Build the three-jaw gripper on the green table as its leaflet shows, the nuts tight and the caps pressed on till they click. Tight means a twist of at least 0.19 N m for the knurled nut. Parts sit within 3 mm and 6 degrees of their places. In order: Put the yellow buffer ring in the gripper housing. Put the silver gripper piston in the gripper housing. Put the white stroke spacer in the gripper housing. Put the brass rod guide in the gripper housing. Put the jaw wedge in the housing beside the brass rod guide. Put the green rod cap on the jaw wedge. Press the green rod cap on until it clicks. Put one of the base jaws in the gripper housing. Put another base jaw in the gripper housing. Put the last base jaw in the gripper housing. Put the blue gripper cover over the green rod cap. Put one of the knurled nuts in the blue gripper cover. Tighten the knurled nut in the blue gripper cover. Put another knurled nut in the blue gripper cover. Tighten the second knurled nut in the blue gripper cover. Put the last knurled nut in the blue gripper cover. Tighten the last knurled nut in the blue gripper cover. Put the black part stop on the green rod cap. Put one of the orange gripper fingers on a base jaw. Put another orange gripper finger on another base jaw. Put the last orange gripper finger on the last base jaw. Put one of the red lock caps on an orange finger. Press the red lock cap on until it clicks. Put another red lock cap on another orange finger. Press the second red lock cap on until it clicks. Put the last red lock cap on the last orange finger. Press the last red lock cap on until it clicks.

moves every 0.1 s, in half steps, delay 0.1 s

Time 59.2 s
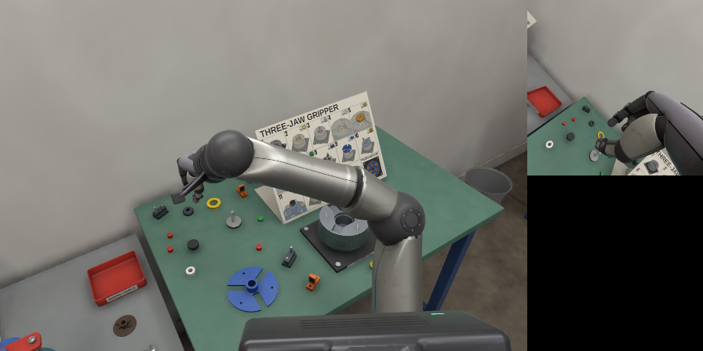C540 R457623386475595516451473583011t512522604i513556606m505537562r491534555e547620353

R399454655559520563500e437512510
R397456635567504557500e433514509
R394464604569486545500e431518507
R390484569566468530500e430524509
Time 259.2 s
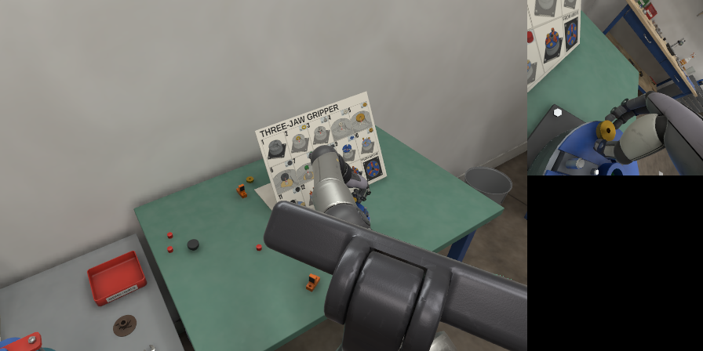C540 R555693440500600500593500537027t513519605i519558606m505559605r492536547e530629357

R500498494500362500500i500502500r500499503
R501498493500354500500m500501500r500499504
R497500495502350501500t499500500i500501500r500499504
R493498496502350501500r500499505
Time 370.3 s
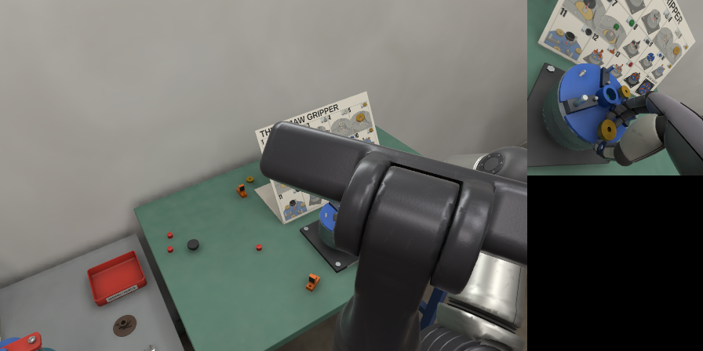C540 R555693417501600499487501599026t513520604i521559606m506558605r492534552e588597349

R498496499502480501500t500506500i499498499
R498498499502508501500t500506500
R500498497500554500500t500502500m500501500e519520503
R500498500500598500500t501504498i499494499m500497499
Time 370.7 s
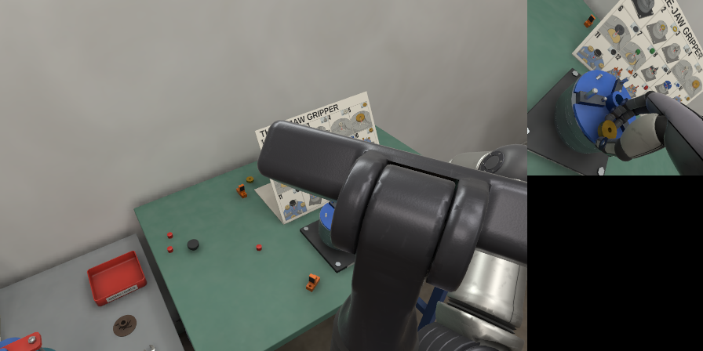C540 R555693417500600500474500597022t512524605i520558606m505559605r491533555e589597349

R499498502500632500500t501510496i499490498m500493498r500500498
R499496502501646498500t502515495i499487497m500491497
R500496500501652498500t502516495r500500497
R501496498501652498500t502517495m500495499
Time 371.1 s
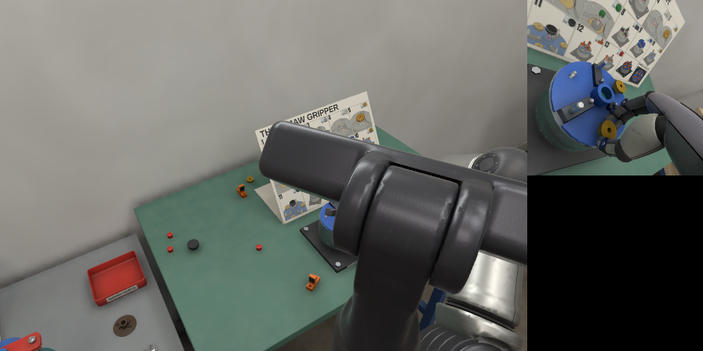C540 R555693418500600499545501589018t512524604i521554605m505555604r491533554e581600355

R500498497501652498500i498492498r500500498e409540546
R500498497501652498500m500496499r500500498
R501498498498652499500
R501498498498652499500t504518494i498492497r500500498e435582537
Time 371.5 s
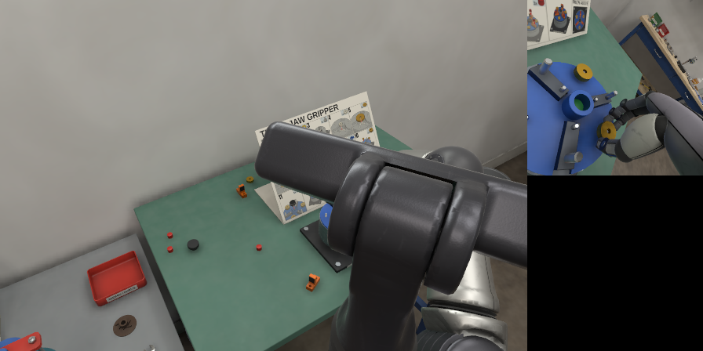C540 R555693418500600500597500523018t511523604i521554606m505554605r492533551e566607362

R501498498500652500500
R500498497500648500500r500501498
R501498496500608500500
R501496496500562500500
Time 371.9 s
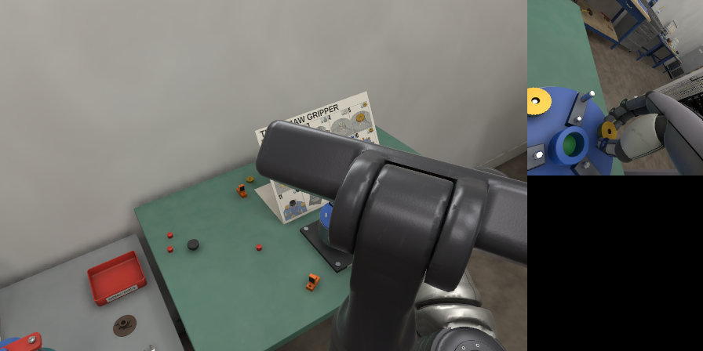C540 R555693418500600500581500442018t512523604i520554605m505555605r491534549e558622367

Rr500501498
hold
hold
hold
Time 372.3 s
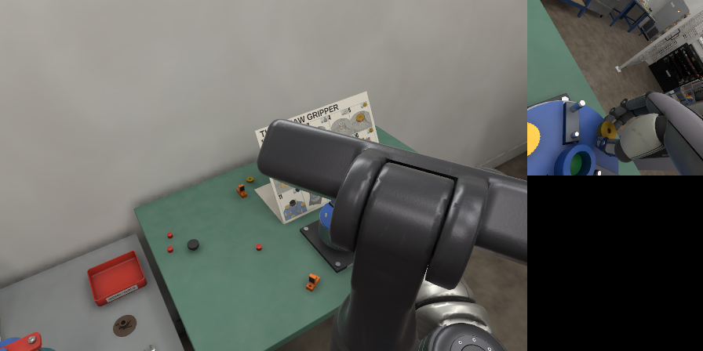C540 R555693418500600500570500428018t513523604i520554605m505554605r491535547e557624367

R498498496
hold
hold
hold
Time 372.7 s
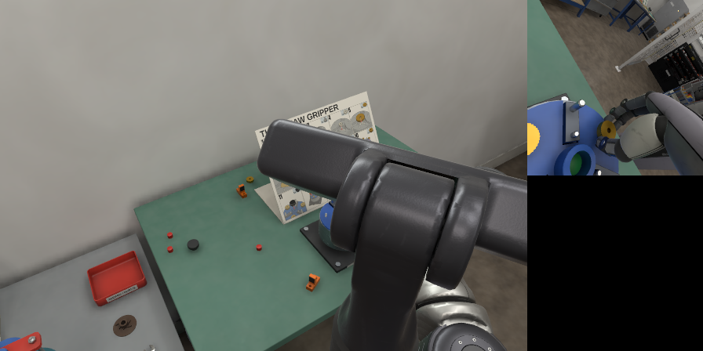C540 R555693418500600500570500428018t513524604i520555605m505554605r491535547e557624367

R503496497t501511497i499494499m500497499r500501500
R504496498500496500500t500503500i500498500m500499500r500501500
R504496498500492500500t500499500i500501500m500501500r500499500
R503496500500480500500t500498500i500503500m500503500r500499500
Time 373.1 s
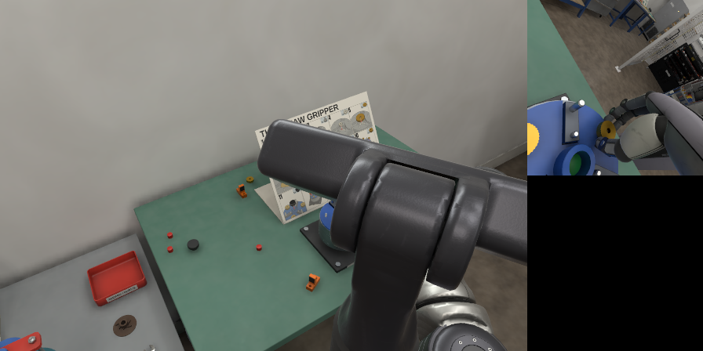C540 R555693418500600499571499429021t513521605i521555606m505555605r491536547e557624367

R501498498502442501500t500498500i500504500m500504500
R500498500502400501500e528426485
R498498499502368501500
R498496496500354500500e549410470
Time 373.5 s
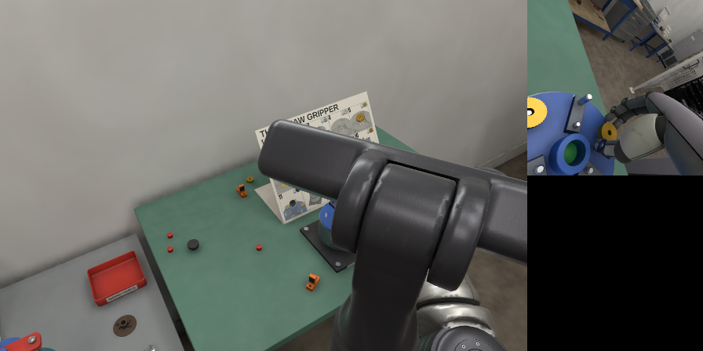C540 R556693418500600500595500468027t513519605i521559606m505558605r491535547e561614365

R497496495500350500500t500500499
R497498495500350500500e566428462
R497498495500350500500
R495498493500350500500e587456456
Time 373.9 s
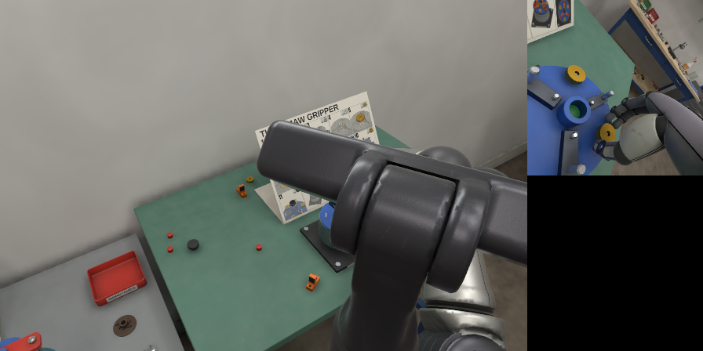C540 R556693418500600500586500551028t514518604i521559606m505559605r491535547e571601359

R495498493500350500500t499501500e594472453
R496500492500350500500e598486452
R498500493500348500500i500501500r500500502
R500500494500356500500t499503500i499494499m500497500r500499509
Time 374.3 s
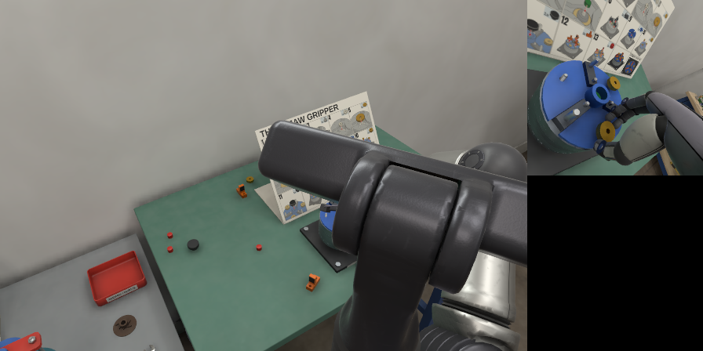C540 R555693418500600500517500599027t513519604i521559606m505559605r491535547e585597352

R500498497500396500500t499504500m500496500
R500496500502442501500i500496499m500501500
R498496499502482501500t500504500i500499500
R500496497500510500500
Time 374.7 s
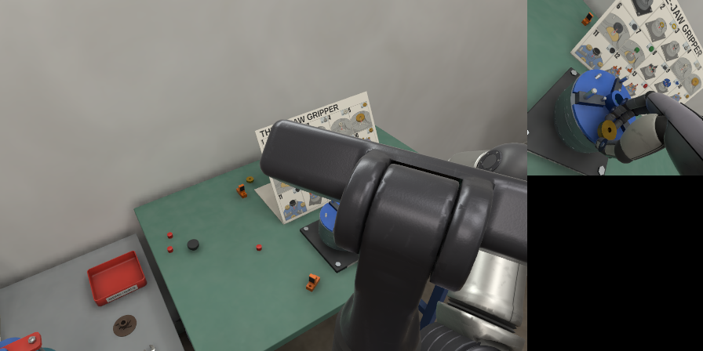C540 R555693417500600500471500596022t512523604i520557605m505558605r491534556e587595349

R501498498500552500500t501500500i499499500m500499500e519518503
R500500500500594500500t501504499i499496499m500496499r500500499
R499498502501622498500t501506498i499495498r500500497
R500498500501636498500t501507498i499495499m500496499
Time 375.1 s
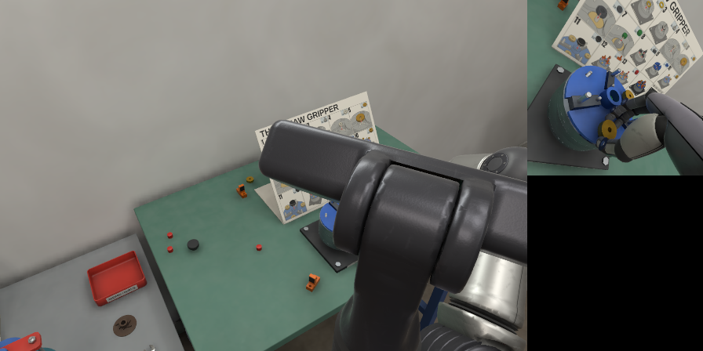C540 R555693417500600499513501599020t513524604i520557605m505557605r491534555e588598351

R500498500501638498500t501509498i499495499
R500498500501638498500t501511497i499495499m500497499r500500498
R501498498501638498500t501513496i499494498m500497499r500500498
R500498497501638498500t501515496m500497499r500500498e421546541
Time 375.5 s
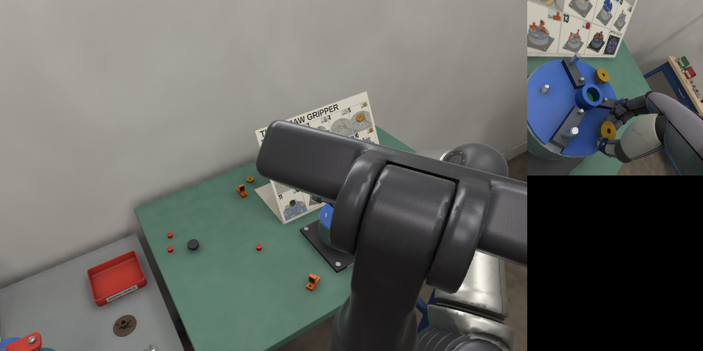C540 R555693418499600500580500561020t513523604i520555605m505555604r492534552e574601358

R501498498498640499500t502517495i499494499m500496499r500500498
R501498498498640499500r500500498
R501498498500638500500r500501498e447578532
R500498497500630500500i499494498r500501498
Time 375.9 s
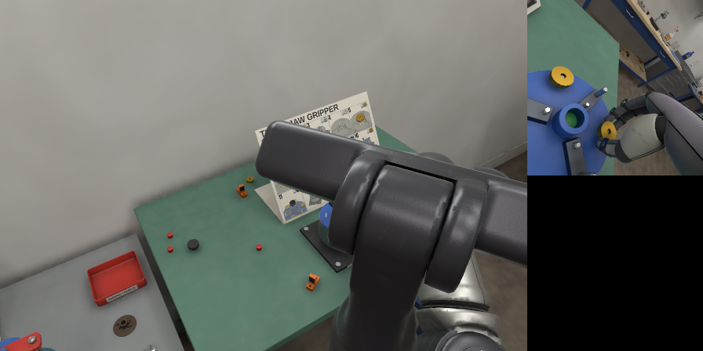C540 R555693418500600500599500485019t512524604i520555605m505555605r492534549e563611364

R501498496500594500500r500501498
hold
hold
hold
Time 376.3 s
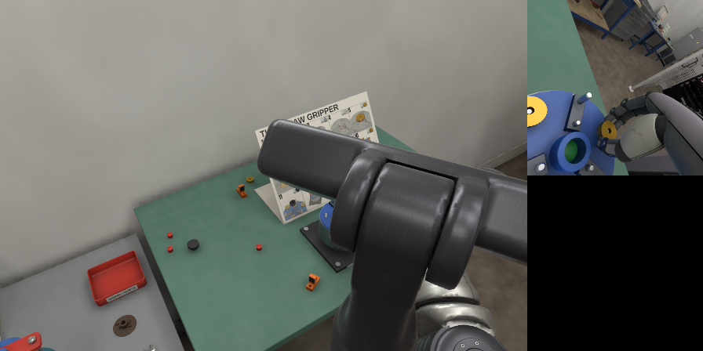C540 R555693418500600500585500447019t512524604i520555605m505555605r491535547e559619366

hold
R503498497500500500500
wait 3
R500498497500500500500
hold
hold
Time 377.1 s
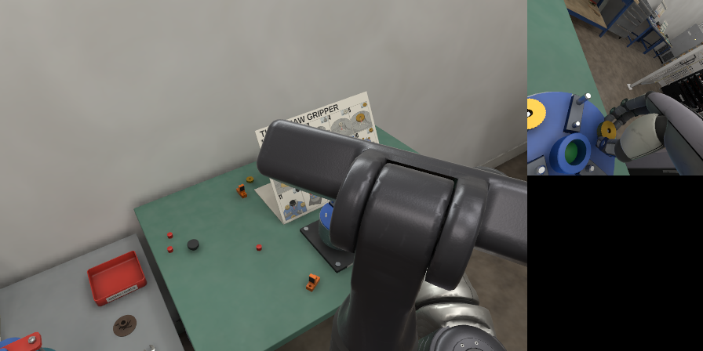C540 R555693418500600499584500446019t513524604i520555605m505555605r491535547e559619366

hold
R503498497500498500500t501510497i499496499m500498499r500501500
R504498498500496500500t500502500i500499500m500499500r500501500
R504498498500492500500t500499500i500501500m500501500r500499500
R503498500502482501500t500498500i500503500m500503500r500499500
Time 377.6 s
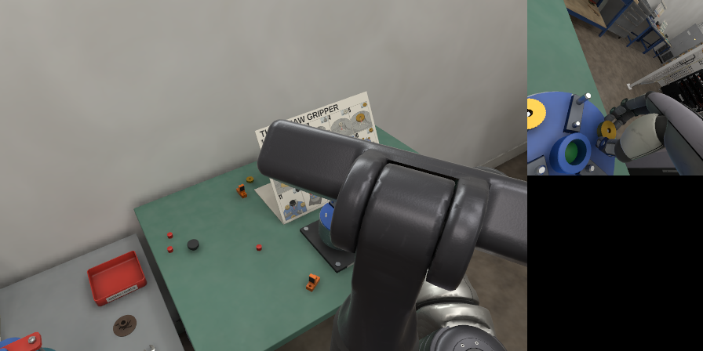C540 R555693418500600499584499446020t513522604i520556605m505555605r491536547e559619366

R501498498502450501500t500498500i500503500
R500498500502414501500e527442483
R498496499501388498500
R497496497501376498500e547430472
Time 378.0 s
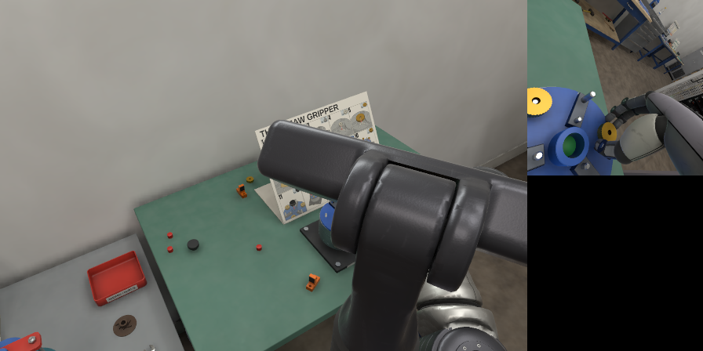C540 R555693418500600500597500475026t513520605i520558605m505558605r491535547e562611364

R497496495500372500500t500500499
R497498495500372500500
R497498495500372500500t499501499e568452463
R497498495500372500500
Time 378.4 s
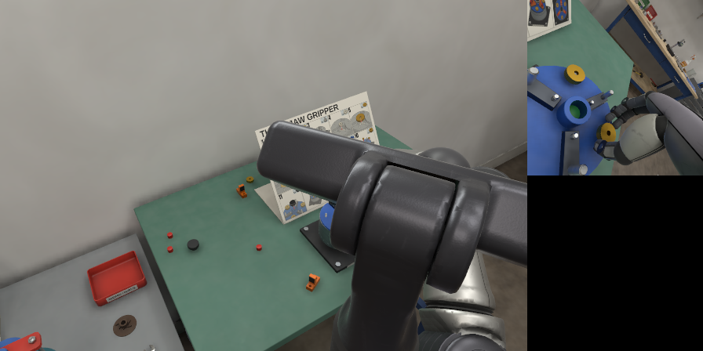C540 R555693418500600500589500546027t513519604i520559605m505558605r491535547e571601359

R495498493500372500500t499502500
R497498495500372500500e584486459
R497498495500372500500
R498498496500380500500t500502501i500496500m500497501r500499508
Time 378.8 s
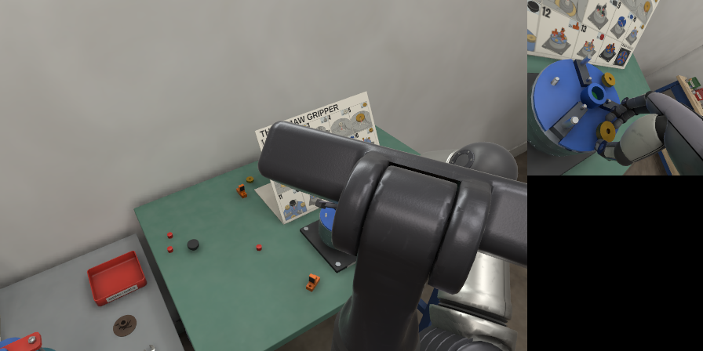C540 R555693418500600500535500594025t512520604i520559605m505558605r491535547e584598352

R498498496500412500500t500503501i500495500m500496501
R500498497500450500500t500503500i500495500m500496500
R497498497500484500500t500505500i499500500m500500499
R497498497502506501500t500503500
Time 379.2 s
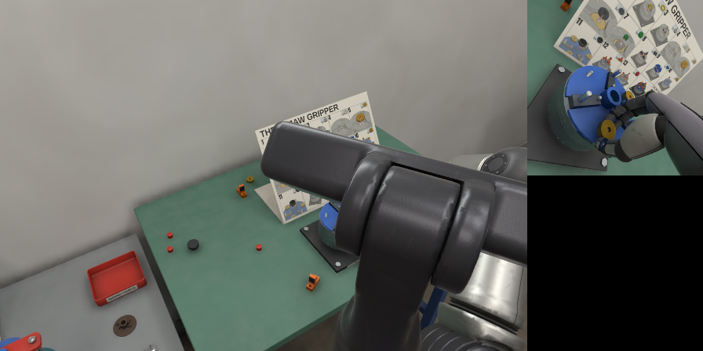C540 R555693417501600500488500599021t512523605i521557606m505556606r492534555e589597349

R497498497502520501500t501510497i499492498m500494498r500500499
R498498499500524500500t502520493i498486496m500488496r500500497
R497498500500520500500t504527488i498482494m500483494
Rm500485494
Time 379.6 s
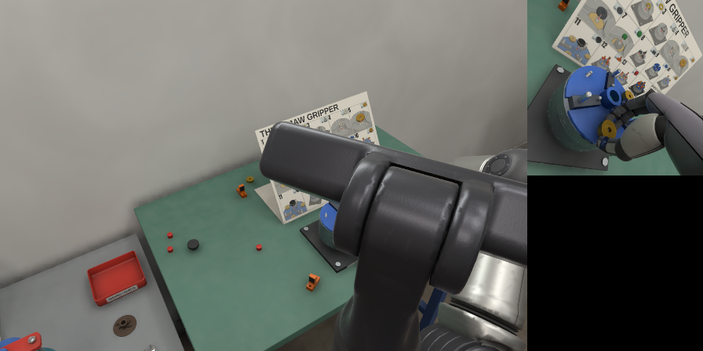C540 R555693417500600500497500600018t512525604i520556606m505555605r492534553e589598350

Rt504528488r500500498
Rr500500498
Rr500500498
hold
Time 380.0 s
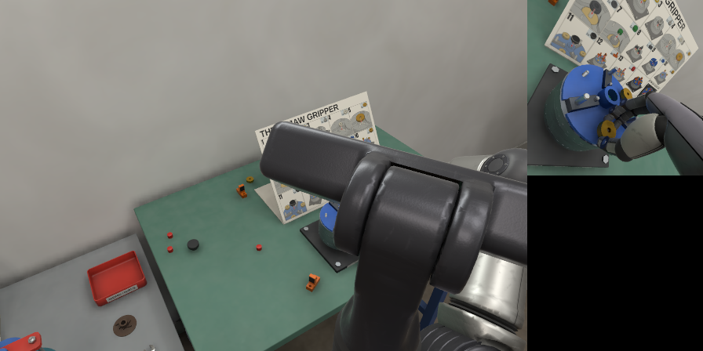C540 R555693418500600500500500600017t511525604i521554605m506555605r492534550e589598350

Rt505528488r500500498
R497498497500502500500
R497498497500518500500
R497498497500536500500r500501498
R497498497500550500500
R497498497500556500500
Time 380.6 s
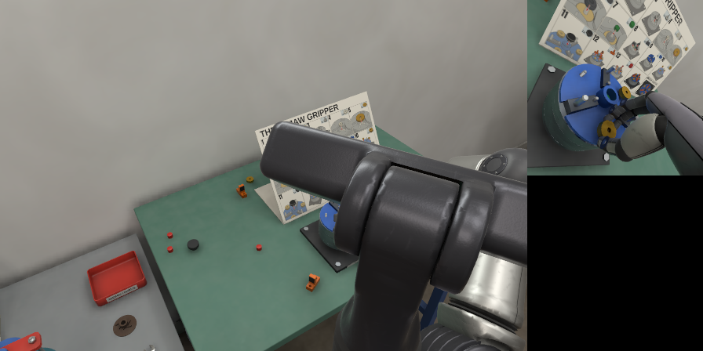C540 R555693417500600500512500599017t511525604i521554605m506555605r492535548e587598351

R497498497500558500500
R498498499500560500500t506528488r500501499
R498498499500560500500
R498498499500558500500
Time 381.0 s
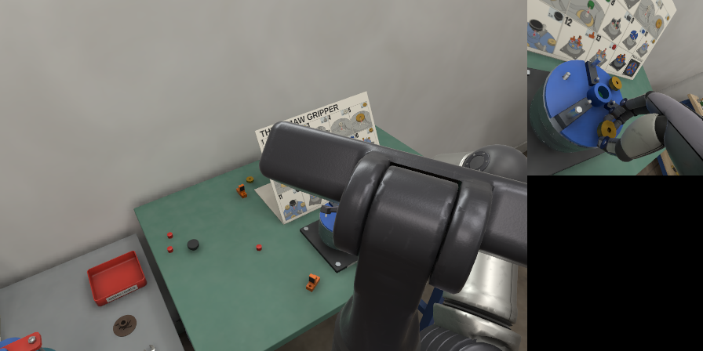C540 R555693417500600500544500590017t512525604i521554605m506555605r492536547e581599354

R498498499500558500500
R498498499500558500500
R498496499501558498500
R498498499500558500500e468518520
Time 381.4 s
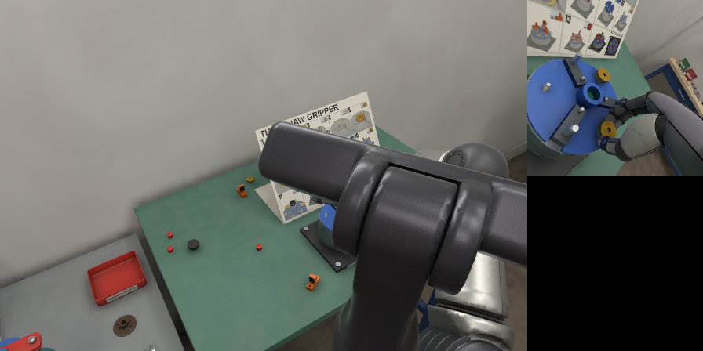C540 R555693417499600500571500570017t512525604i521554605m506554605r492536546e574600357

R498498499498558499500
R500498500500558500500t506528488
R500498500500558500500
R500496500501558498500
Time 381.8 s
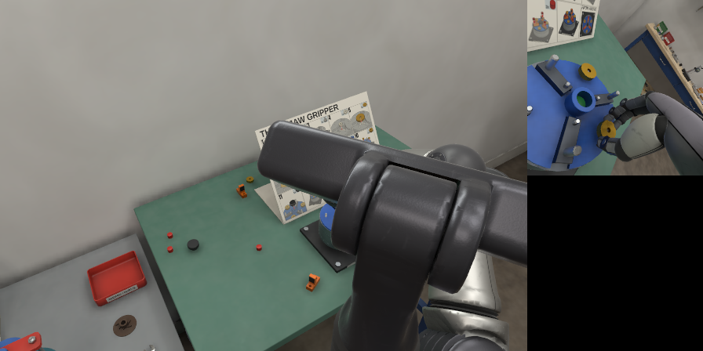C540 R555693417500600500590500543017t512524604i521554605m506554605r492536546e569603360

R500498500500558500500e476528516
R500498500500558500500
R500498500500558500500t507529487
R500498500500558500500
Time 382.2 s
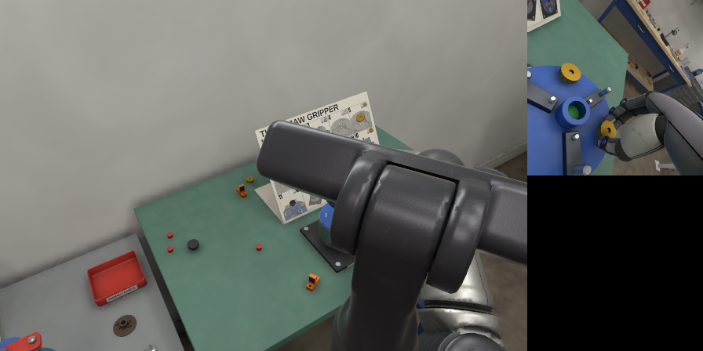C540 R555693418500600500599500511017t512524604i521554605m506554605r492536546e565607363

R500498500501558498500
R501496498500558500500
R503496500500558500500e484538513
R501498498500556500500
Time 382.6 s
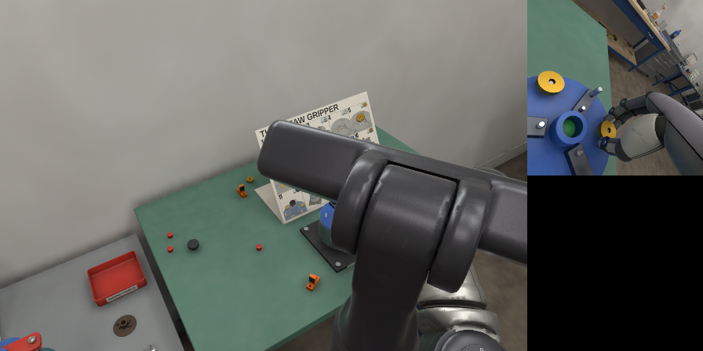C540 R555693418500600500598500478017t511524604i521554605m506554605r492536546e561613365

R501498498500540500500
hold
Rt511529487m498485493
hold
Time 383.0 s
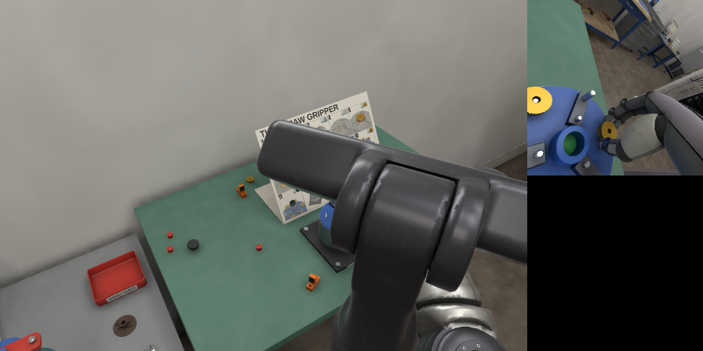C540 R555693418499600500591500458017t509524604i521553605m506555605r492536546e560616365

R501496496501502498500t513529486
hold
hold
hold
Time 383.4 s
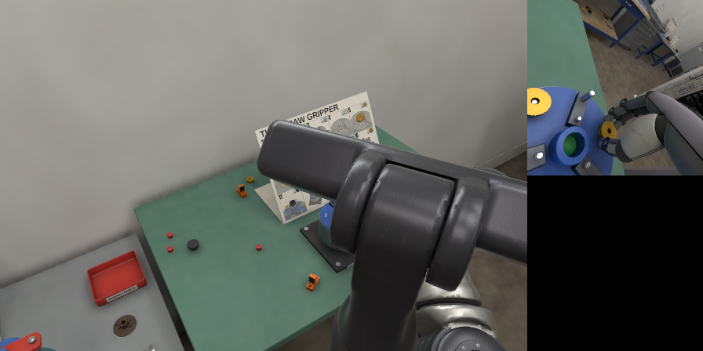C540 R555693418500600500591500458017t510524604i521553605m505554605r492536546e560616365

R500498497500500500500
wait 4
Rt507516495i498493498m500493497
Rt500499500i500499500m500499500
Rt500499500i500502500m500501500
Rt500498500i500503500m500503500
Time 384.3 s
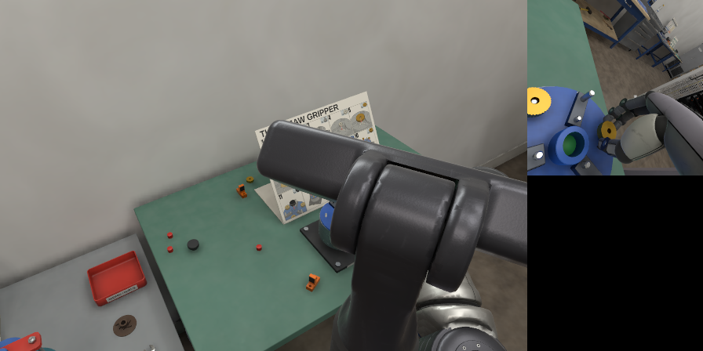C540 R555693418500600500591500458019t510522604i522554605m505555605r492536546e560616365

Rt501498500i500504500m500504500
Rt502493500i500508500m500508500r500499502
Rt503493500i499507500m500506500r500498505
Rt502496500r500498505
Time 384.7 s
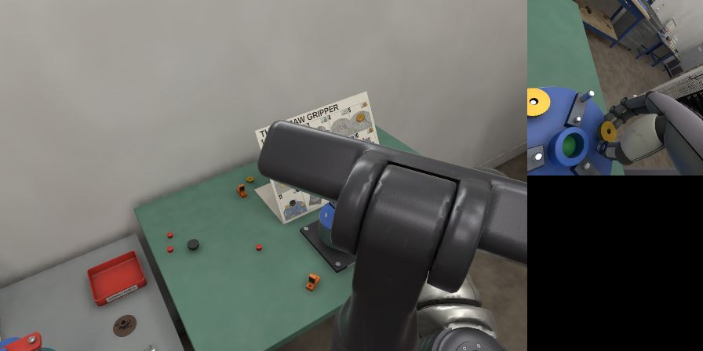C540 R555693418500600500591500458030t511518604i522560605m505561605r492535547e560616365

Ri499502500r500499505
Rr500500504
R497494497i499500500r500500503
R497488497r500500502
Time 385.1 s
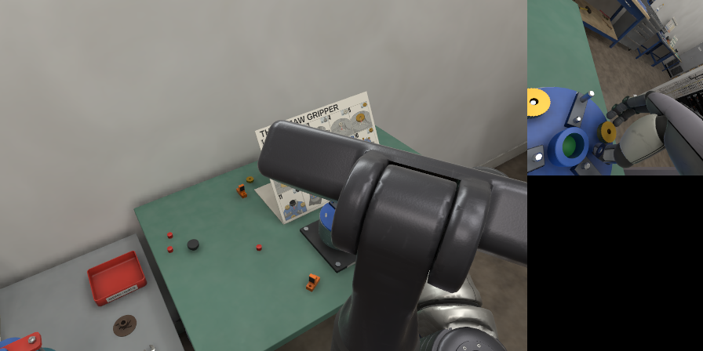C540 R555693418500600500591500458035t512515604i521563605m505563605r492534554e560616365

R497480497
R500472497r500500501
R500464497
R500456497
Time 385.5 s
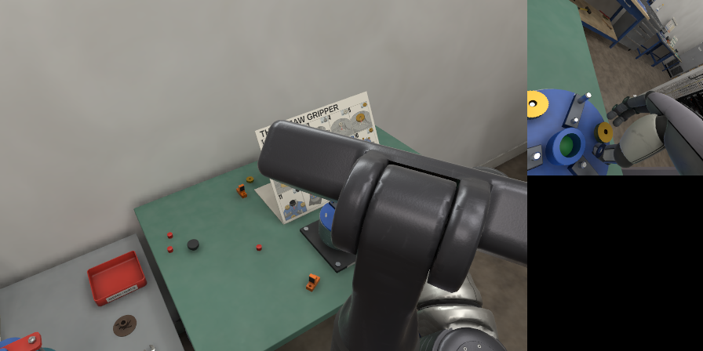C540 R555690418500600500591500458035t512515604i520563605m505563605r492534555e560614365

R498454496
R497460497
R497472497
R498484499
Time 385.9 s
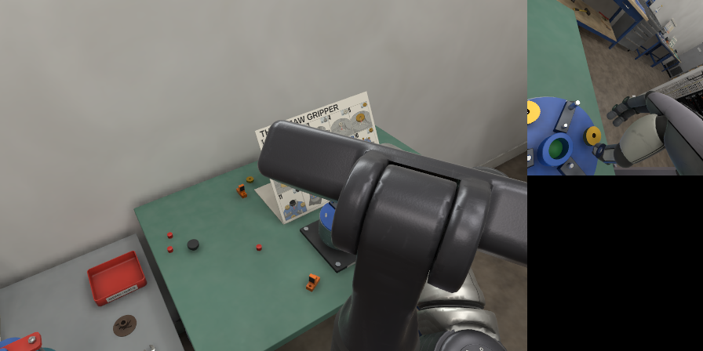C540 R555684418500600500591500458035t512515604i520563605m505563605r492534555e560610364

hold
hold
hold
R498502496500486500500t501503500i500497500m500497500
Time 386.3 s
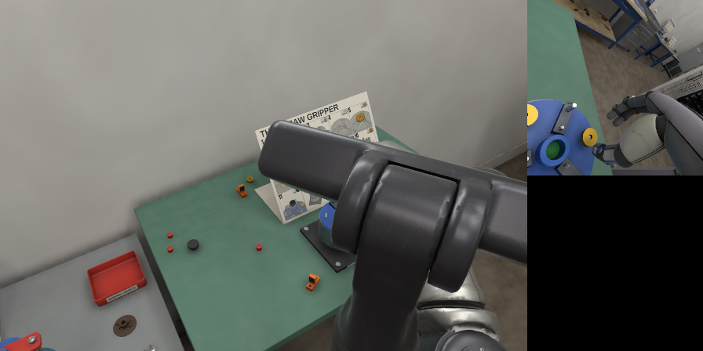C540 R555683418500600500591500458035t512515604i520563605m505563605r492534555e560610364

R498508496501470498500t501507499m500497499
R500516494501448498500t500503500m500498500e522476490
R500520494500430500500t501508499i500496499m500496499r500500499e530472486
R498524496502418501500t500498501i500499500m500501501r501500500e534468484
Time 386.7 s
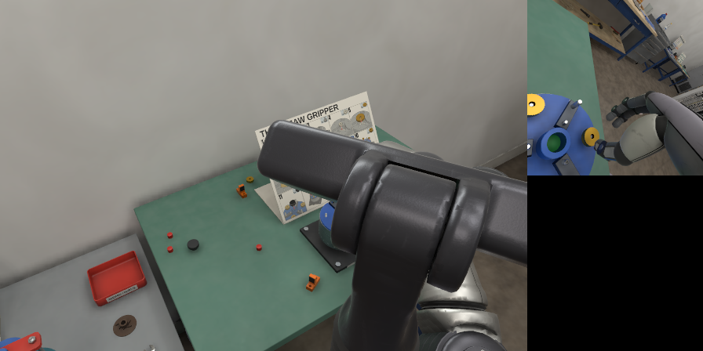C540 R555685418500600500598500481027t513520604i520560605m505560605r492534555e563607362

R498526496502416501500t500507499i500496499m500497499r500500499e533470483
R497530495500432500500t500497501i500502501m500501501r500500501e526482488
R495530496500450500500
R496528499500472500500
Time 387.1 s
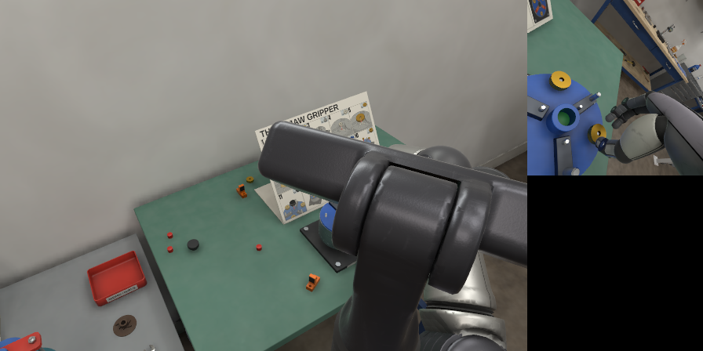C540 R555690417500600500598500522026t513521604i520559605m505559605r492534556e567603360

R497522500
R498514499
hold
hold
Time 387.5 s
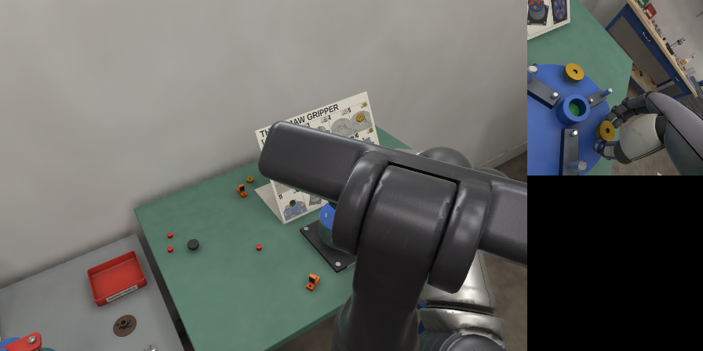C540 R555693417500600500596500528028t513519605i520560606m505560606r492534556e567604361

hold
R497498497500502500500i500499500
R498498499500504500500t500505500i500494500m500495500
R498498499500502500500t500506500m500494500
Ri500493500m500494500
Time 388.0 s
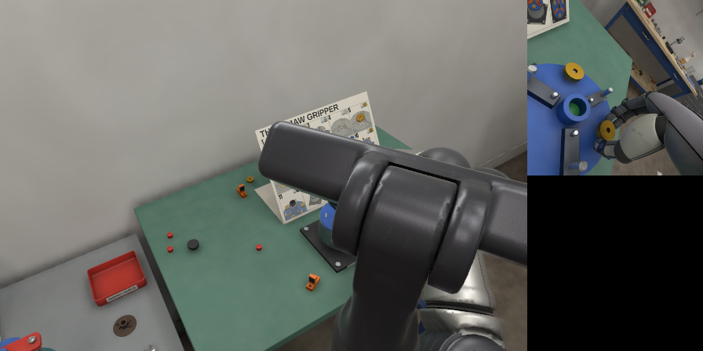C540 R555693417500600500596500526022t513522605i520557606m505556606r492534556e567604361

R498498499500504500500t499500500i500498500m500494500
R497498497500512500500t500506499i499495499m500497499r500500499
R497498497500526500500t501518494i499490496m500493496r500500498
R497498497500540500500t503528489i498486495m500489494r500500497
